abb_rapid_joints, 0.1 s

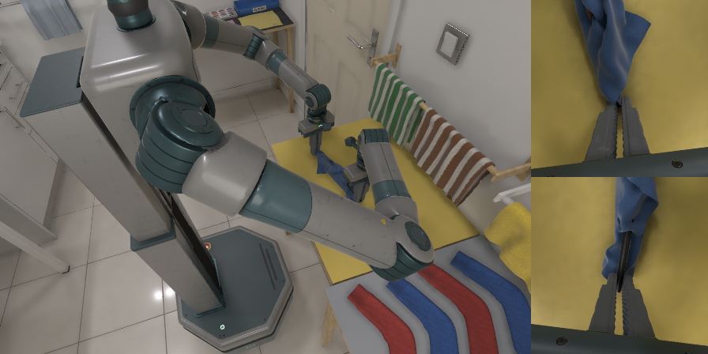R joints 53 28 -82 98 57 -85 -24, 532 -105 800, 0 0 -100, 100 6 0, 9. L joints 52 37 -87 105 55 -79 -11, 494 174 773, 0 0 -100, -99 -15 0, 8. Torso joints 825. Base. Camera 132 -585 1641, 12 63 -77, 95 -30 -9
T_ROB_R: MoveAbsJ [53.3,27.5,-82.3,98.3,56.5,-85.2,-23.6], vmax, fine, tool0;
T_ROB_R: g_MoveTo 8.7;
T_ROB_L: MoveAbsJ [51.7,37.2,-87.0,104.7,54.9,-78.5,-11.2], vmax, fine, tool0;
T_ROB_L: g_MoveTo 7.6;
Set_torso [825.5];
Set_base [0.0,0.0,0.0];

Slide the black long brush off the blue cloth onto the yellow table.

T_ROB_R: g_MoveTo 6.3;
T_ROB_L: g_MoveTo 8.0;
